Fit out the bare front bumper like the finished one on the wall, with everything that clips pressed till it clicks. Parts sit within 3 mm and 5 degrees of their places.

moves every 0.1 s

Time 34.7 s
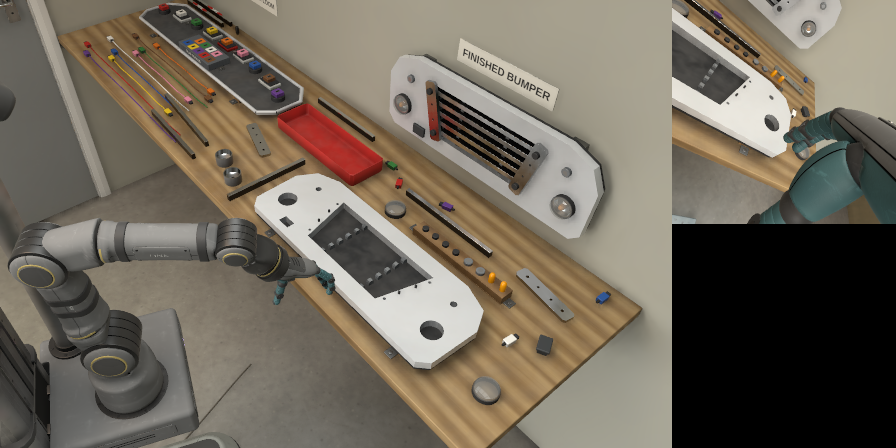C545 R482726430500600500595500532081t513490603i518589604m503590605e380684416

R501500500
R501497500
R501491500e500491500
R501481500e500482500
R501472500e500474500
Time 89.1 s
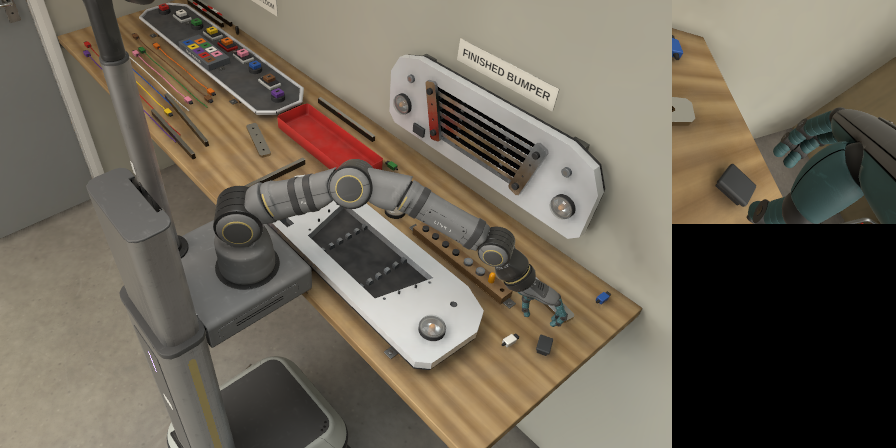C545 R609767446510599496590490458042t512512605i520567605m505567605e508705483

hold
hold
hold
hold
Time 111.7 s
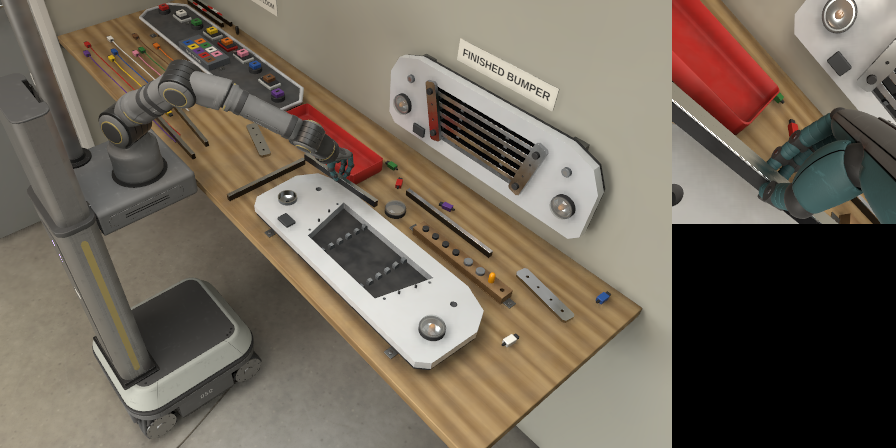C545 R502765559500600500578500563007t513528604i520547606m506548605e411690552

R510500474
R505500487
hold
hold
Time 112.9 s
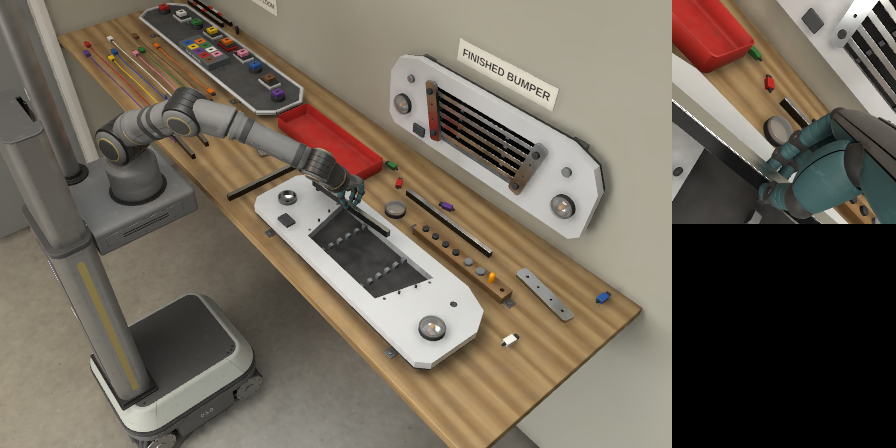C545 R508765531500600500578500563007t513528604i520547606m506548605e416694532

B470447499
B472450499
B476456500
B481466500
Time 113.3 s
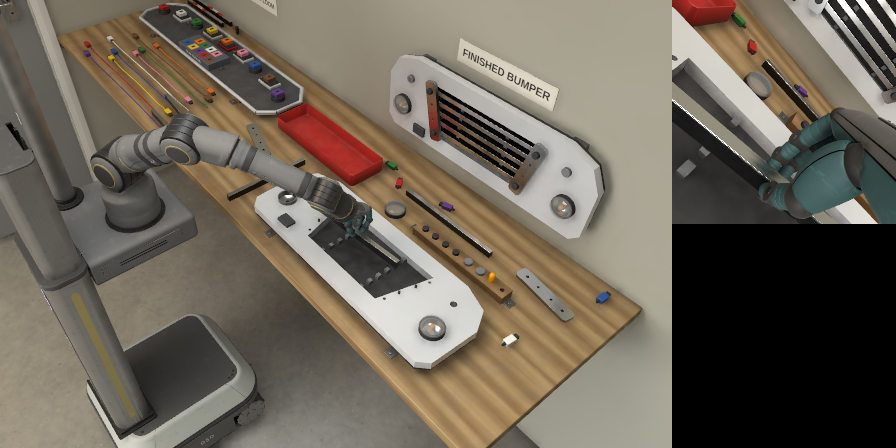C545 R511765507500600500578500563007t513528604i520547606m506548605e420694508

Rt504514496m499495498 B488478500
B495491500
hold
hold
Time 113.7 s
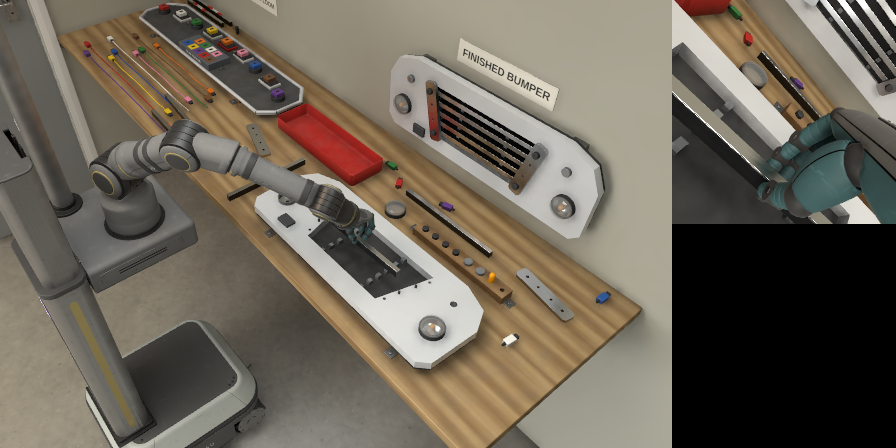C545 R512765504500600500578500563007t514527605i520547606m505548605e421694501

hold
hold
hold
hold
R501505501
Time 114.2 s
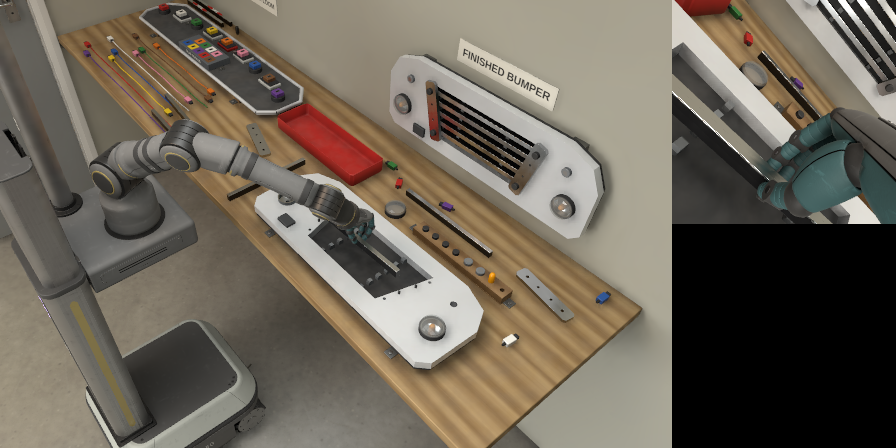C545 R512765504500600500578500563007t514527605i520547606m505548605e421694501

R501511500501501501500
R501515501
R501514500502502501500
R501510501t502514496i498489496m500497499
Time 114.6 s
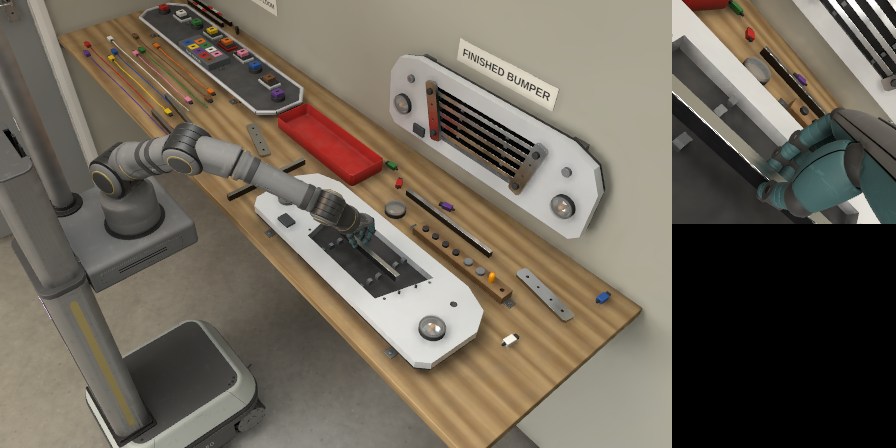C545 R512769504499600501579500562007t514527605i520547606m505548605e422696501

hold
hold
hold
hold
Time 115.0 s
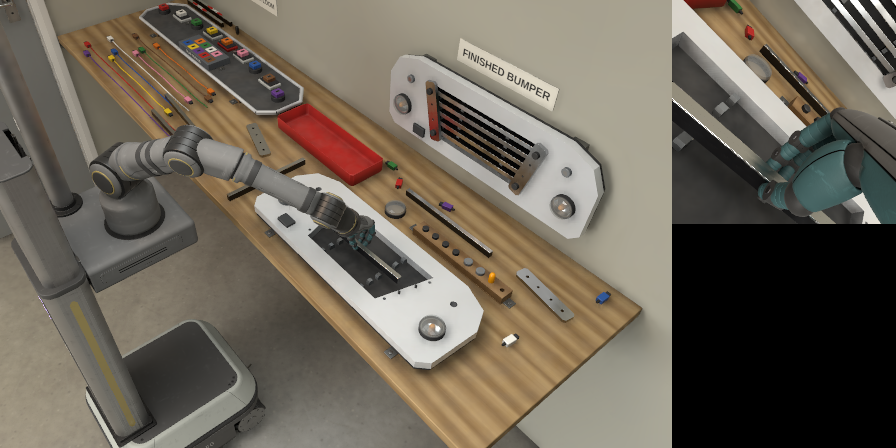C545 R512771504499600502579500561007t513527605i520547606m505548605e422697500

R500501500
R500503500500501501500
R500505500500502501500
R500506501500503500500
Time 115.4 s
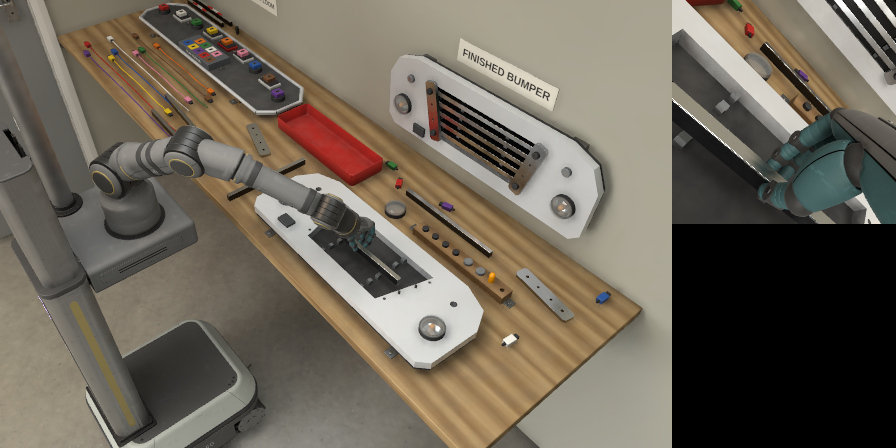C545 R512772504498600502580500560007t513527605i520547606m505548605e423697500

R500506501
R500506501500502500500
R500506500
R500507500
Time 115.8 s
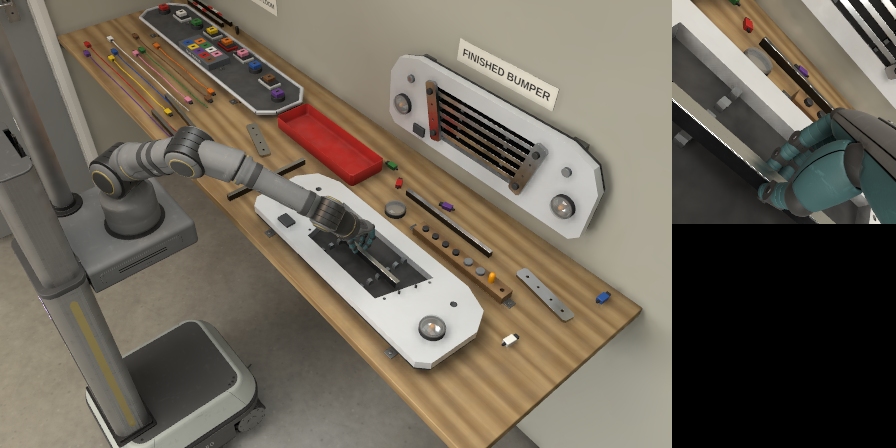C545 R512774504498600502581500558007t513527605i520547606m505548605e423697500

R499506500
R498505499
R497503498
R496501497
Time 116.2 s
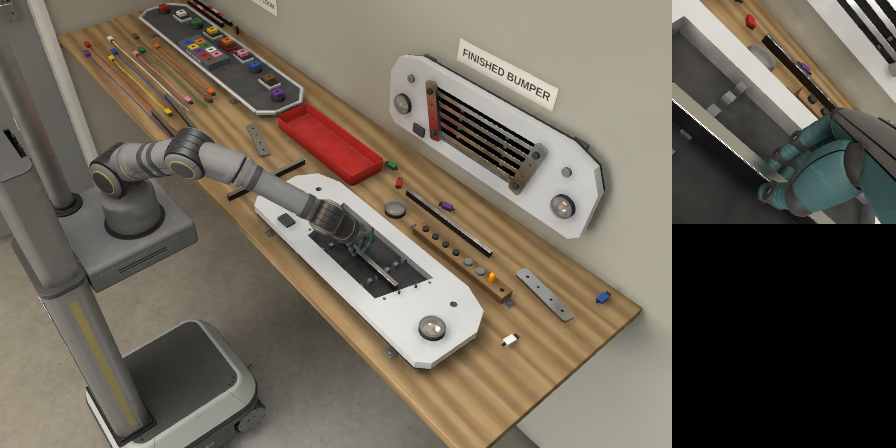C545 R512776503498600502581500558007t513527605i520547606m505548605e423698500

R495500496
R494500496
R495501496
R497503498
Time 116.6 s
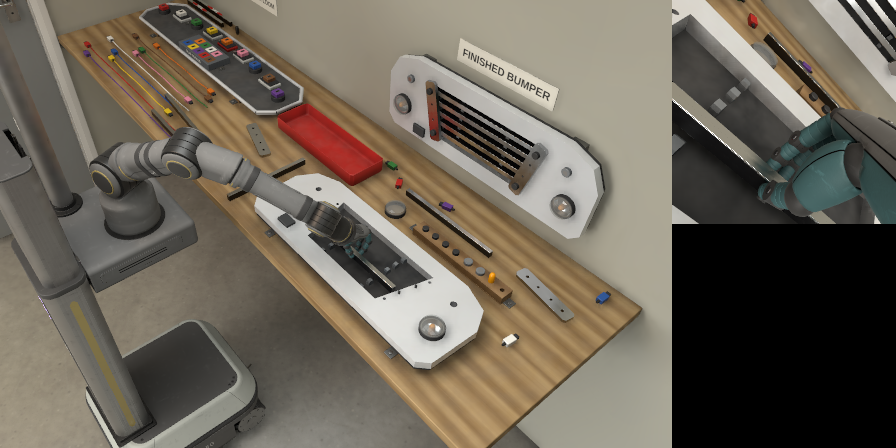C545 R510776502498600502581500558007t513527605i520547606m505548605e422697499

R499505499
R500506500
R500506501
R500506501
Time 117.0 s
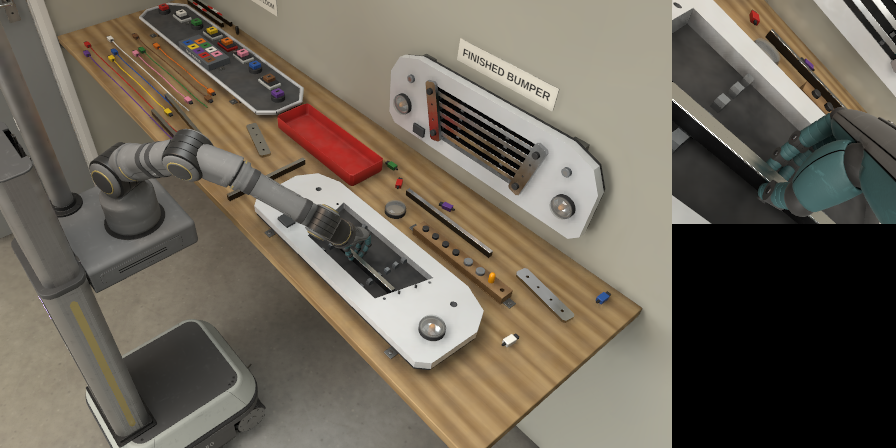C545 R510778502498600502581500558007t513527605i520547606m505548605e422698498

R500505501
hold
hold
hold
